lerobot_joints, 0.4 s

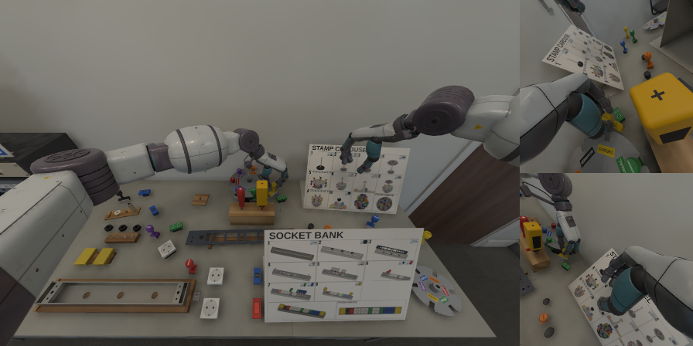R joints 135 74 -115 118 -98 50 -158, 658 -324 1084, -1 1 -100, 90 43 0, 35, tips 21 30 153, 34 86 155, 9 86 154. L joints 98 28 -89 86 96 -50 -31, 739 -63 904, 0 0 -100, -14 99 0, 16, tips 22 -39 153, 34 -73 155, 9 -77 154. Torso joints 487. Base. Head 0 42. Camera 195 0 1458, 74 0 -67, 0 -100 0
{"right_j1.pos": 135.2, "right_j2.pos": 74.0, "right_j3.pos": -114.9, "right_j4.pos": 117.5, "right_j5.pos": -98.0, "right_j6.pos": 49.8, "right_j7.pos": -158.3, "right_grip.pos": 30, "right_thumb_x.pos": 21.3, "right_thumb_y.pos": 30.0, "right_thumb_z.pos": 153.3, "right_index_x.pos": 33.9, "right_index_y.pos": 85.9, "right_index_z.pos": 154.5, "right_middle_x.pos": 8.7, "right_middle_y.pos": 85.7, "right_middle_z.pos": 154.2, "left_j1.pos": 97.8, "left_j2.pos": 28.4, "left_j3.pos": -89.1, "left_j4.pos": 85.9, "left_j5.pos": 95.9, "left_j6.pos": -50.1, "left_j7.pos": -31.2, "left_grip.pos": 13, "left_thumb_x.pos": 21.5, "left_thumb_y.pos": -39.1, "left_thumb_z.pos": 152.9, "left_index_x.pos": 33.9, "left_index_y.pos": -73.4, "left_index_z.pos": 155.1, "left_middle_x.pos": 9.3, "left_middle_y.pos": -76.8, "left_middle_z.pos": 154.1, "t1.pos": 486.8, "forward.pos": 0.0, "left.pos": 0.0, "turn_left.pos": 0.0, "pan.pos": 0.0, "tilt.pos": 42.1}

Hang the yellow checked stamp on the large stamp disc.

{"right_j1.pos": 135.2, "right_j2.pos": 74.1, "right_j3.pos": -114.9, "right_j4.pos": 117.5, "right_j5.pos": -97.9, "right_j6.pos": 49.8, "right_j7.pos": -158.4, "right_grip.pos": 30, "right_thumb_x.pos": 21.3, "right_thumb_y.pos": 29.7, "right_thumb_z.pos": 153.3, "right_index_x.pos": 33.8, "right_index_y.pos": 86.4, "right_index_z.pos": 154.5, "right_middle_x.pos": 8.7, "right_middle_y.pos": 85.6, "right_middle_z.pos": 153.9, "left_j1.pos": 96.4, "left_j2.pos": 29.8, "left_j3.pos": -86.3, "left_j4.pos": 83.2, "left_j5.pos": 100.8, "left_j6.pos": -53.0, "left_j7.pos": -38.7, "left_grip.pos": 1, "left_thumb_x.pos": 22.5, "left_thumb_y.pos": -48.5, "left_thumb_z.pos": 150.4, "left_index_x.pos": 32.8, "left_index_y.pos": -68.0, "left_index_z.pos": 152.9, "left_middle_x.pos": 9.1, "left_middle_y.pos": -71.9, "left_middle_z.pos": 152.2, "t1.pos": 486.8, "forward.pos": 0.0, "left.pos": 0.0, "turn_left.pos": 0.0, "pan.pos": -0.1, "tilt.pos": 42.0}
